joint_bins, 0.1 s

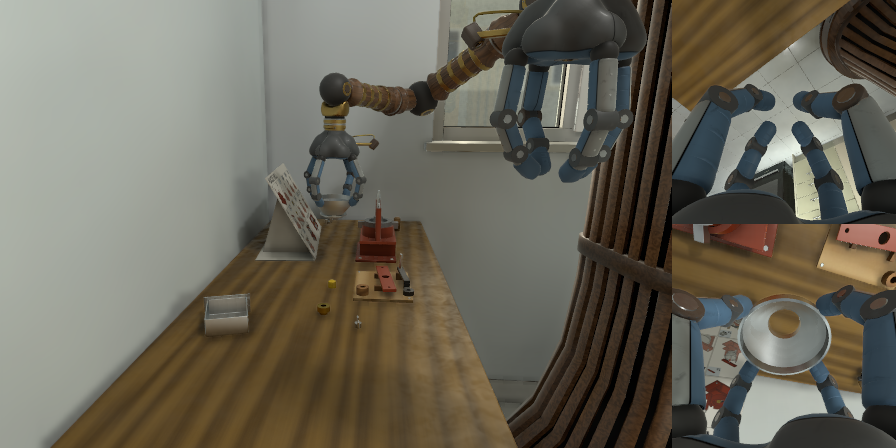R joints 64 62 -96 111 61 -94 -3, 603 -294 199, 1 0 -100, 64 77 1, 100, tips 0 -59 178, 60 0 178, 0 60 179, -60 0 178. L joints -87 -62 97 140 77 -115 132, 413 417 367, 0 0 -100, 0 -100 0, 36, tips 0 28 179, 27 0 179, 0 -27 179, -27 0 179. Torso joints 525. Base. Camera 703 892 420, -9 -97 -24, -100 9 0

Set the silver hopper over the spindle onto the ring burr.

137 130 128 138 131 124 128 112 128 128 128 128 128 128 128 128 128 128 128 128 128 128 128 128 128 128 128 46 128 128 128 128 128 128 128 128 128 128 128 128 128 128 128 128
